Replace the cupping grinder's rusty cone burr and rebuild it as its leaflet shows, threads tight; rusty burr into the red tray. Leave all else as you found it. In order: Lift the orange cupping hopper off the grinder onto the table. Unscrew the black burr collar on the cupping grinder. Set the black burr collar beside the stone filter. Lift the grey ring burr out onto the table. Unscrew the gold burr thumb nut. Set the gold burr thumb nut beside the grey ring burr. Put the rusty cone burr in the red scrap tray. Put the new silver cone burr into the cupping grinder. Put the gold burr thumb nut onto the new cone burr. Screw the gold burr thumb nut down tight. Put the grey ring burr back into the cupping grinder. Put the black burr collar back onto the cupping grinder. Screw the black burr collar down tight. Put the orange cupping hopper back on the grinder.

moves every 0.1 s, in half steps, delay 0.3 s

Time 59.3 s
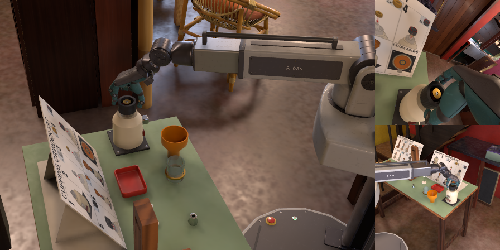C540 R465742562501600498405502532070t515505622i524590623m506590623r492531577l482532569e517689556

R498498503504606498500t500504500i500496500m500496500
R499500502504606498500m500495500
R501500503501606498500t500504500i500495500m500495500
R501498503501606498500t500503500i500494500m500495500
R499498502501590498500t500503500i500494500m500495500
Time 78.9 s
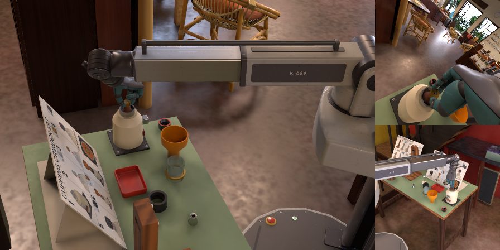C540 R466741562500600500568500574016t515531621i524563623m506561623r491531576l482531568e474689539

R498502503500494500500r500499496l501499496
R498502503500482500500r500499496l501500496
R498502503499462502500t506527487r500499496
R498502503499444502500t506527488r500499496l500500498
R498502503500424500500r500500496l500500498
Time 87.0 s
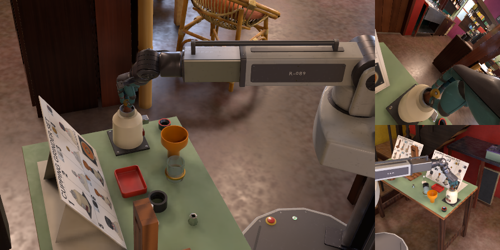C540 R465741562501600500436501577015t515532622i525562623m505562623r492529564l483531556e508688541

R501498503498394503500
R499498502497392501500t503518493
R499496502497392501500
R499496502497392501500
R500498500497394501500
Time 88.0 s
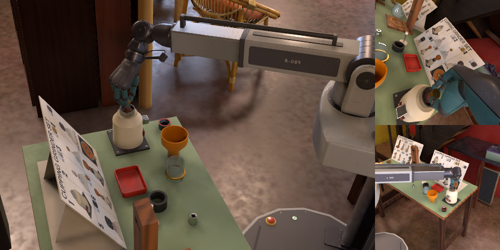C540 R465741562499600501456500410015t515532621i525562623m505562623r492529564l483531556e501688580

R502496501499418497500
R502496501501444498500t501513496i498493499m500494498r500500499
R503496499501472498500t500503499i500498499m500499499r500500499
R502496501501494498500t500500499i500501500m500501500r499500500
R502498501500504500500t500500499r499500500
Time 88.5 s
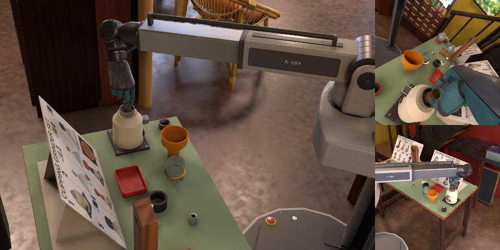C540 R465741562499600499540500409015t515531622i525562623m505562623r492529564l483531556e477688581

R502498501500512500500i500502500m500501500r500500499
R501500503500532500500t501500500m500502500r500500499
R499500502500556500500t501498500i500504500m500505500r500500501l500500501
R499500502500582500500t501494500i500507500m500507500r500501506l500499504
R500500500500598500500t500495500m501506500r500501507l500500509
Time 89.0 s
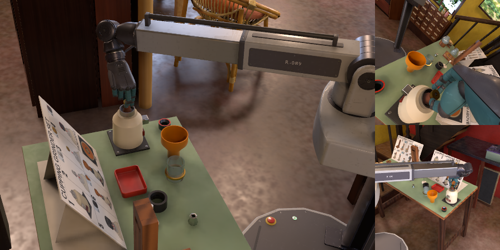C540 R466741562500600500541500409020t515528622i525564623m505563623r492529564l483531556e474688579

R502500501499606502500i499504500r500500504l500499508
R501500503499608502500r499501503l500501507
R499498502499608502500t500501500r499501503
R499498502501606503500r499501503l500502504
R500500500501606503500r500501503l500501502
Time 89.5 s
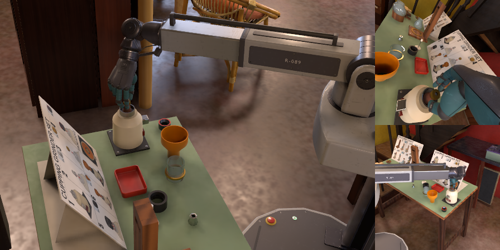C540 R466741562501600500461501408032t515524622i524571623m506571623r492529571l482530564e493688582

R501500503501606503500r500501503l500501502
R499498502501608503500l500501502
R499498502501608503500
R498498499502606501500
R497498501502606501500
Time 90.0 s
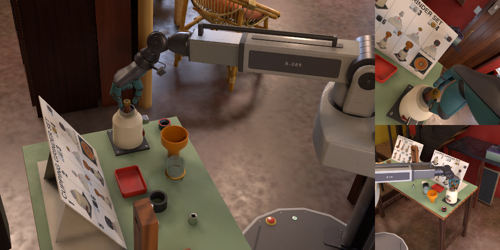C540 R466741562501600499402501481031t515524622i524571623m506571623r491531577l482532569e514688568

R497498501503606502500
R499498502504606500500
R498498503503606499500
R496500502503608499500t500502500i500497500m500497500l501500501
R497500501503608499500t500504500i500494500m500495500
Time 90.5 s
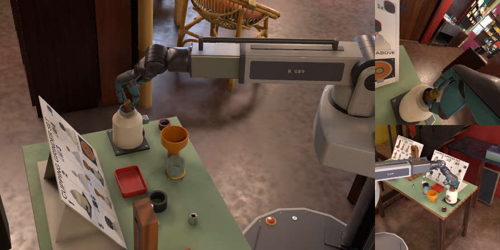C540 R466741562500600498424501564031t515524622i524571623m506571623r491532578l482533569e514688546

R499498502501606498500i500494500m500495500
R499498502499606497500t500504500i500494499m500495500l500500501
R499498502499600497500t500503500i500494499m500495500
R499498502501582498500t500501500i500495499m500495500
R499500502501560498500t500499500i500501500m500495500
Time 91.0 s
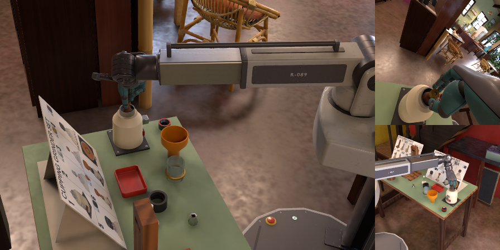C540 R466741562499600499521501598023t515528622i524565623m506566623r491532578l482533570e492688535

R499500502499532497500m500495500
Rt501506499i499499500m500498499
Rt501513497i499495499m500494497r500499496l501499497
Rt501511497m500495497l502499496
Rm499494497r500499496
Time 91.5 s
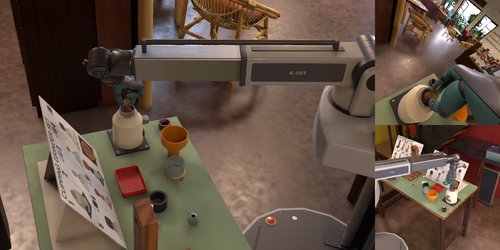C540 R466741562500600500570500572020t515528622i524564623m506561624r491532578l482532570e474688539

Rt501511497i499495499m499493497r500499496l502500496
Rt502512496i499494499m499492497r500499496l501499496
R499502502r500499496l501499496
Rt502513496i499493499m500492497r500499496l501499496
Rt501514496r500499496l501500496
Rt502516495i499492498m500491496r500499496
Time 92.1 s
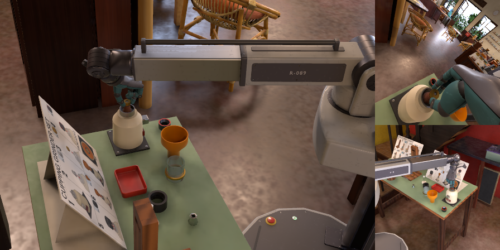C540 R466741562500600500570500572016t515530622i523563623m506561623r492530573l483531564e474688539

Rt502519494i499491498m499489496r500499496
R499502502500484500500t502519493r500500496l500501498
R499502502500458500500r500500496
R499502502500430500500
R499502502500408500500r500500497
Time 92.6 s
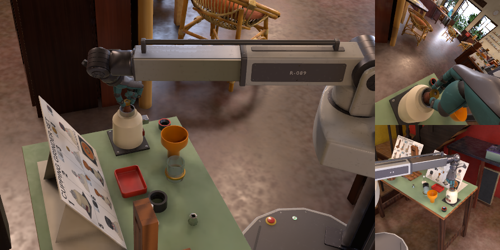C540 R466741562500600500569500573015t515531622i524562623m506561623r492528567l484530558e474688539

R499502502500396500500
R499502502499392502500
R499502502499392502500
R499502502501392503500
R500502500501392503500
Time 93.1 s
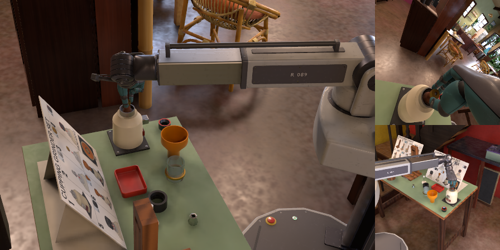C540 R465741562501600500500500600015t515531622i524562623m505560623r492529564l483531556e491688535

R500502500499394502500
R500502500499392502500
R500502500499392502500
R502502501498394503500
R502500501496394502500
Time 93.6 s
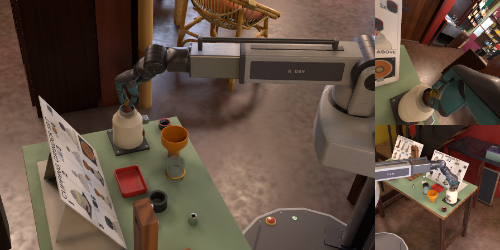C540 R465741562502600500416501555015t515531622i524562623m505560623r492529564l483531556e513688546

R502502501497394501500t501518493i498490497m501489495
R500502500499392502500
R500500500497390501500
R502500501498392499500
R502500501498392499500
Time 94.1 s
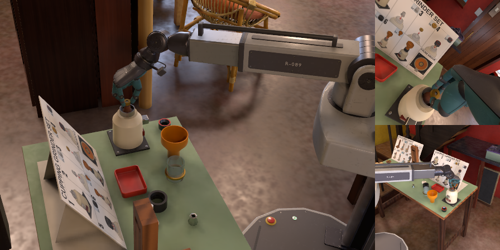C540 R465741562500600501408501460015t515531621i524562623m506561623r492529564l483531556e514688568

R502500501498392499500
R502500501498394499500
R502500501499396497500
R501500503499408497500
R501500503499428497500t503517494i499492498m499491496
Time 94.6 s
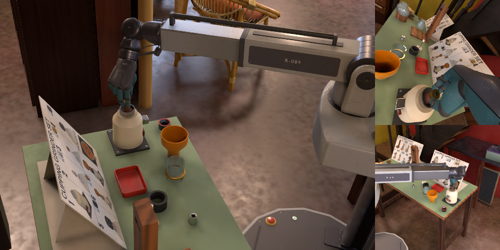C540 R465741562499600501485500401015t514531621i524561622m507561623r492529564l483531556e493688582

R501500503499458497500t501508498i499496499m500496498r500500499
Rt499500500i499500500m501500500r500500501
R501500503500502500500t499499500i500501500m500501500r499500500
R501500503500506500500r500500499
R501500503500520500500t500499500i500501500m500501500r500500499
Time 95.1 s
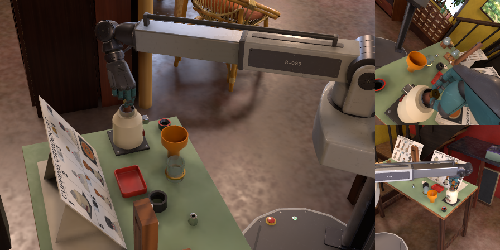C540 R465741562500600499547500412016t514530622i524562623m506561623r492529564l483531556e473688579

R499500502500542500500t500498500i500502500m500502500
R502500501500570500500t501494500i500506500m500506500r500500502l500500502
R500500500500592500500t501495500i500507500m500509499r500500503l500499505
R499500502500602500500t501498500m500506499r499502509l499500507
R499500502499606502500t501500500l499501510
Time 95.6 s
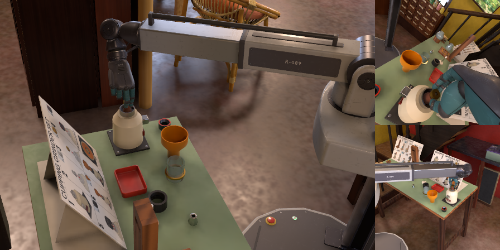C540 R465741562500600500526500403022t513527622i524564623m506565624r492529565l483531556e477688581

R500498500499608502500r499501505l500501507
R502498501501606503500m500499500r500501503l500501502
R499498502501604503500r500501503l500501502
R499498502501606503500l500501502
R499498502501606503500l500501504
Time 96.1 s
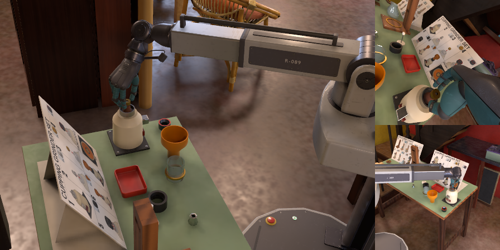C540 R465741562501600500436501423032t515524622i524571623m506572623r491530575l482531567e501688580

R500498500502606501500r500500501
R498500499502606501500
R498498499502606501500
R497498501503606502500
R497498501504606500500
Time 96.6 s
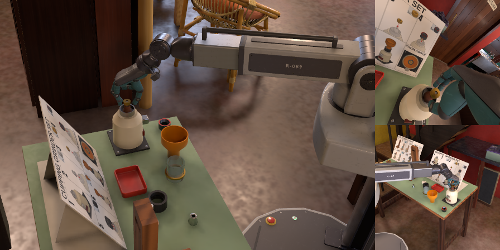C540 R466741562502600499401502511032t515524622i524571623m506571623r491531578l482533570e517688561

R497498501503606499500
R499498502503606499500i500501500
R499498502503606499500t500504500i500498500m500496500
R497498501501606498500t500505500i500497500
R497498501501606498500m500495500
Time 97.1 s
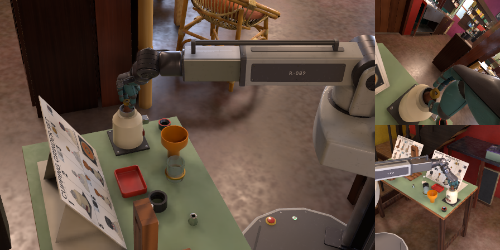C540 R466741562500600498454501589032t515524622i524571623m506571623r491531578l482533570e508688541

R499498502501606498500t500504500i500497500m500495500
R499500502499592497500t500499500i500497500m500495500
R499500502499574497500i500497500m500495500
R499498502499544497500i500497500m500495500
R499498502499518497500i500497500m500501500
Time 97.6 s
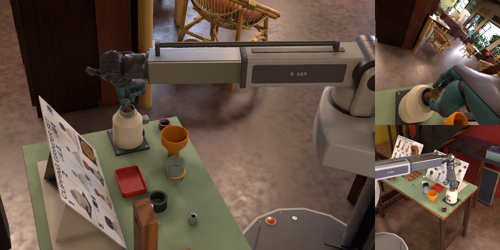C540 R466741562498600500548501588022t514528622i524567623m506564623r491531578l482533570e484688536

Ri500497500m500501499
Ri500496500
Ri500498500
R499500502500498500500t501507498m500496499r500500499l501500500
R499500502500494500500t502512497i499496499m499494498r500499496l501499497
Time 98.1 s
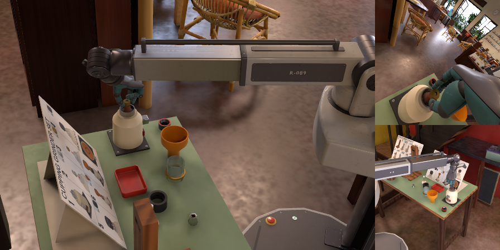C540 R466741562500600500570500572021t514527622i524563623m507563623r491531578l482533570e474688539

R499500502500478500500t501509498l502499496
R499500502500456500500t501510497i499495498m500495498r500499496l502499496
R501500503500432500500t501511497i499493499m500494498r500499496l502499496
R501500503500410500500t501513496i499492498m500493497r500499496l501499496
R499498502499398502500t500515495m500492497r500499496l501499496
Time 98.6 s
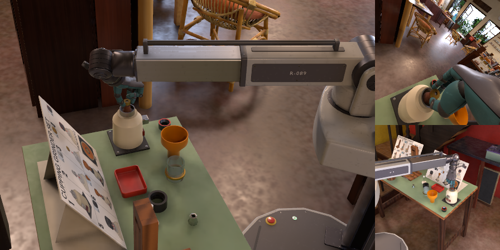C540 R465741562500600500561500579017t515530621i524563623m506562622r492531575l483532567e475688538

R499498502501392503500t500517494i498491498m500492497r500499496l501499496
R499500502501394503500m500491497r500499496
R499500502501396503500r500499496l500500498
R499500502499394502500r500499496
R500500500499394502500
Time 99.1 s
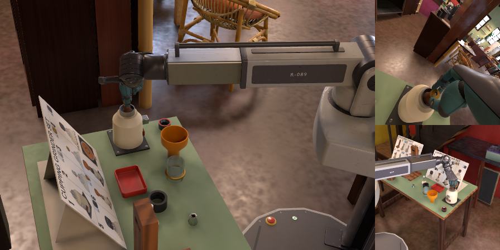C540 R465741562501600500478500597016t516531621i524562623m506561622r492529570l484530560e497688536

R500500500499394502500r500500497l500501499
R502500501499396502500
R502500501497396501500
R502500501497394501500t500516494r500500497
R502500501496394502500
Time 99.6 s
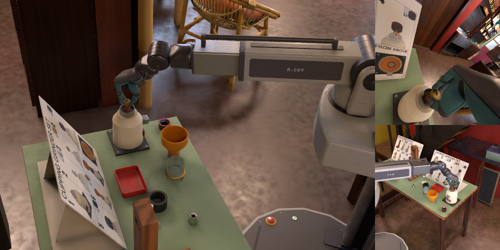C540 R465741562501600501406501535016t515531621i523561623m506561623r492528566l483530557e516688550

R502500501496394500500
R501498503496392500500
R501498503497392498500
R502500501498394499500
R502500501498394499500
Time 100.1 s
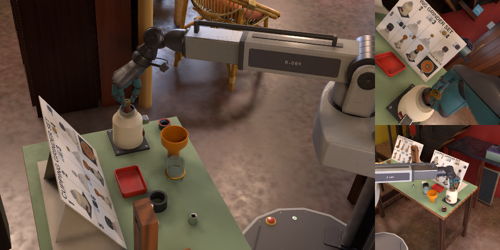C540 R465741562500600501419501442016t514531621i523561623m506562623r492528565l483531557e511688572

R501498503498394496500
R501498503499394497500
R501498503499408497500
R501498503499430497500t501515495i499494498
R499498502499458497500t500507498i500497499m500496498r500500499
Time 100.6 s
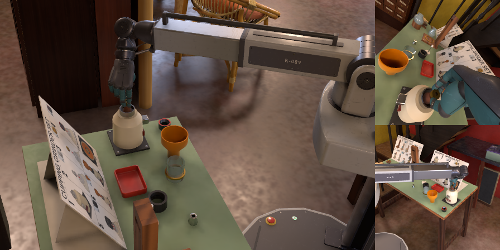C540 R465741562499600500505500400016t514530621i523561623m506561623r492528565l483531557e488688582

Rt500500499i500501500m500501500r500500501l499500500
R501500503501500498500t500499500r499500500l499500500
R501500503501506498500m500501500r500500499l501500500
R501500503500522500500t500499500i499500500r500500499l501500500
R499500502500542500500t500499500i500502500m500502500
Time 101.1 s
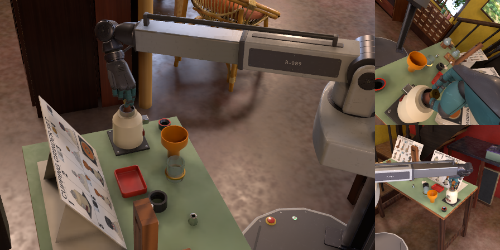C540 R465740562500600500547500412019t514529621i524563623m506563623r492528565l482531557e473688579

R500500500500568500500t500495500i500507500m500506500r500500502l500500502
R500500500500590500500t501494500i500509500m500508499r500500505l500500506
R502498501499602502500t501496500i500506500m500506499r499502508l500501510
R501498503499606502500t501500500i500502500m500502500r499501506l500501506
R499498502499608502500
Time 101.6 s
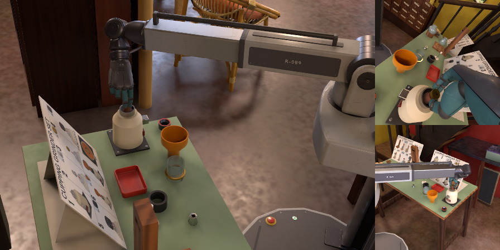C540 R465741562501600501509501400027t514525621i523567623m506568623r492528566l483531557e480688582

R499500502499606502500r500501503l500501502
R500500500501606503500r500501503l500501504
R500498500501606503500l500501503
R502498501501606503500r500501502l500501502
R500500500502606501500l500500502
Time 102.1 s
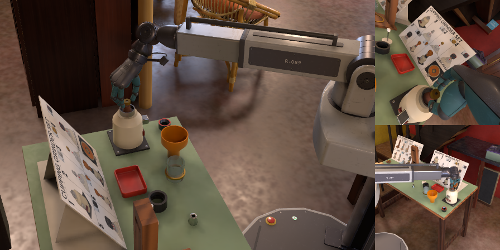C540 R465741562501600499422501437032t515524621i523571623m506571623r492530575l482532566e505688577

R498500499502604501500r500501501
R497498501503606502500
R499498502504606500500l500500502
R499498502503606499500
R497498501503606499500
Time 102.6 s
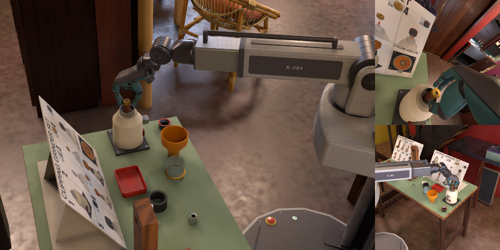C540 R466741562501600498405501530032t515524621i523571623m506571623r491531578l482532569e517688557

R497498501503606499500m500499500
R499498502503608499500t500503501i500497500m500496500
R499498502501606498500t500504501i500496500m500495500
R499498502500606496500t500504500i500496500m500495500
R499500502500606496500t500505500i500496500m500495500
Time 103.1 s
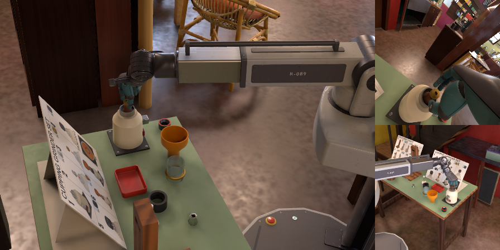C540 R466741562499600499473501596031t515524621i523571623m506571623r491532578l482532570e504688538

R499500502500592496500t500505500i500496500m500495500
R499498502499572497500t500499500i500496500m500495500
R499498502499544497500t501499500i500495500m500497500
R499498502499518497500i500495499m500500499
R499500502t501504499i500499500m500497499
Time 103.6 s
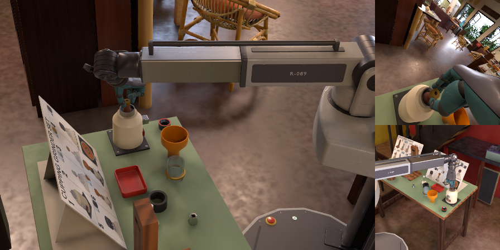C540 R466741562499600500554501584020t514529622i523565623m506563623r491532578l482532570e479688537

Rt501511497i499496499m499493498r500499498l501500499
Rt501516495i499493499m499491497r500499496l501499496
R499498502500484500500l502499496
R501498503500458500500i499492498r500499496l502499496
R501500503500430500500m500492497r500499496l502500496
R499500502500410500500t502515495m500491496r500499496l501499496
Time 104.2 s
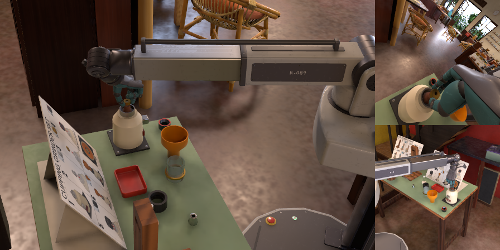C540 R466741562500600500570500572017t515530622i524562623m506561623r492531577l482532569e474688539

R499498502501398503500t502518494i498491498m500491496r500499496l501499496
R499498502501394503500t502520493i498490498m500490496r500499496l500500497
R500500500501392503500r500499496l500500498
R500500500499392502500r500499496l500500498
R502500501499394502500m499489495r500499496
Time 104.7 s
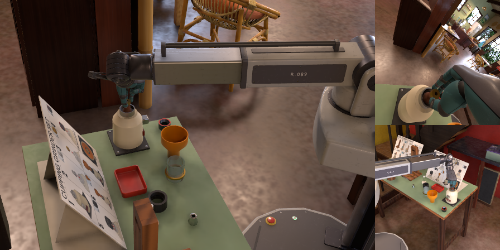C540 R465740562501600499510501599016t515530622i524562623m506561623r492529571l484530562e491688535

R502500501499394502500
R502500501499392502500r500500497l500501499
R502500501499392502500
R502500501498394503500
R502498501496394502500r500501498
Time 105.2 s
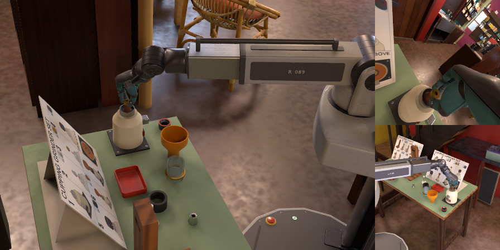C540 R465740562501600500422501563015t515531622i523562623m506561623r492528567l483530558e513687546

R501498503497394501500
R501500503497394501500
R502498501497392501500
R502498501497392501500
R501498503498392499500
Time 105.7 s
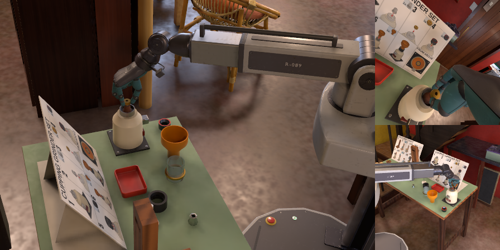C540 R465740562501600501405501469015t515531622i523562623m505561623r492529565l483531557e514687568

R501498503498394499500
R501498503498394496500
R501498503499394497500
R501498503499408497500
R501498503499428497500t502517494i499491498m500490496r500500498
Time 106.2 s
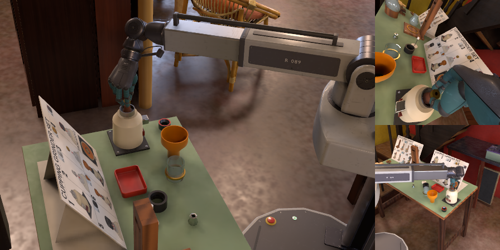C540 R465740562499600501474501403015t514531622i523561623m505561623r492529565l483531557e493688582

R499498502499456497500t501508498i500496499m500495498r500500499
Rt500500499i500501500m500501500r500500501
R501498503501500498500t500499500r500500501
R501500503501506498500i499501500m500501500
R501500503500522500500r500500499
